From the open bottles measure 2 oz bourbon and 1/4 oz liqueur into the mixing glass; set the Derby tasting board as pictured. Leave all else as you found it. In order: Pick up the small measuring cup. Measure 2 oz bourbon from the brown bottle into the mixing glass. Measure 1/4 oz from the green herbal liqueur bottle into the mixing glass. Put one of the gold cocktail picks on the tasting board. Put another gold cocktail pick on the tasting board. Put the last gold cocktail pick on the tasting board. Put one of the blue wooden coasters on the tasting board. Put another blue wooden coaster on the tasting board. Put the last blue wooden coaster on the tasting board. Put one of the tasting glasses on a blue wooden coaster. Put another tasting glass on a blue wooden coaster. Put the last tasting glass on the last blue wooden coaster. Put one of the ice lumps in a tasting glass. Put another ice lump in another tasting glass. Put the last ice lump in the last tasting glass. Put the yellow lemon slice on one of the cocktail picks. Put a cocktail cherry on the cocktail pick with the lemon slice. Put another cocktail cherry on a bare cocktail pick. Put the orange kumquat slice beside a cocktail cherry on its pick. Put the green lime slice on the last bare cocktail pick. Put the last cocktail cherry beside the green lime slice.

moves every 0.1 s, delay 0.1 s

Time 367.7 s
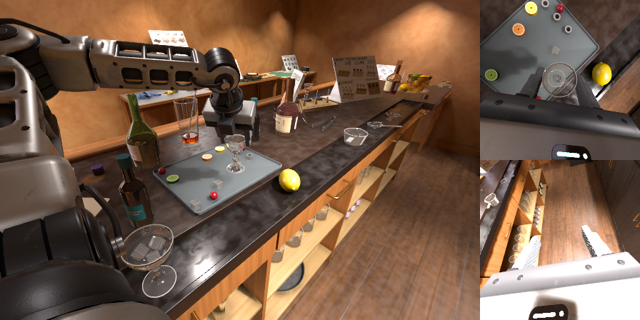C530 R635535269554553565577500436076e612522163 L500561380511587548597500477057e428508326 E548530

hold
B501500500
B504500500
B508500500
B513500500
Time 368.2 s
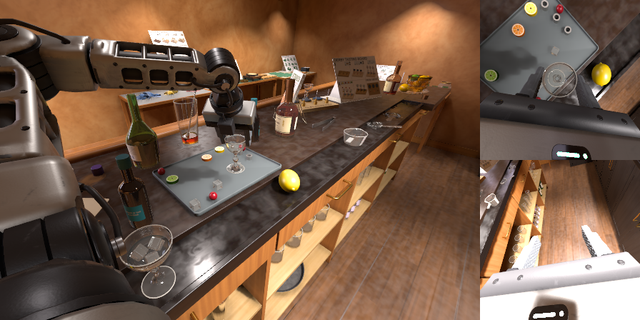C530 R635535269554553565577500436076e612522163 L500561380511587548597500477057e428508326 E548530

B518500500
B522500500
B526500500
B530500501
B535500501
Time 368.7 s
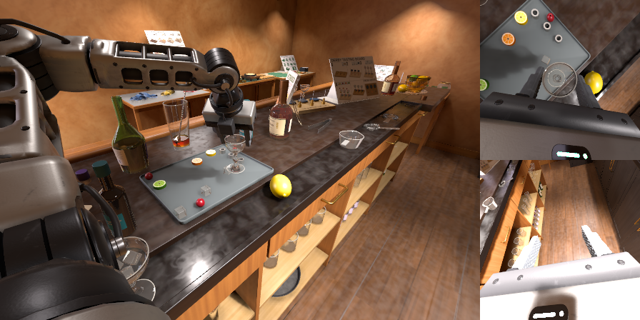C530 R635535269554553565577500436076e611522162 L500561380511587548597500477057e427508325 E548530

B539500500
B542500500
B545500501
B549500501
B553500500
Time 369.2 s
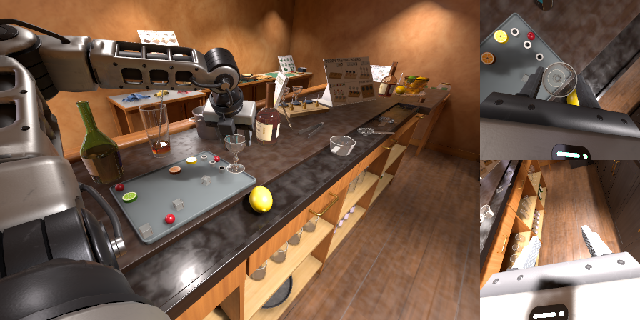C530 R635535269554553565577500436076e610522161 L500561380511587548597500477057e426508324 E548530

B556500500
B559500501
B562500501
B564500501
B566500500
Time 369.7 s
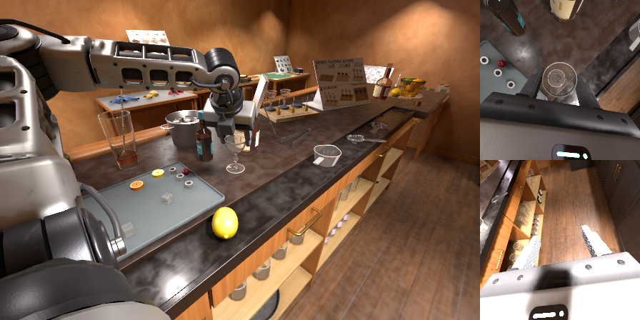C530 R635535269554553565577500436076e610522160 L500561380511587548597500477057e425508323 E548530

B569500501
B571500501
B572500501
B574500500
B575500501
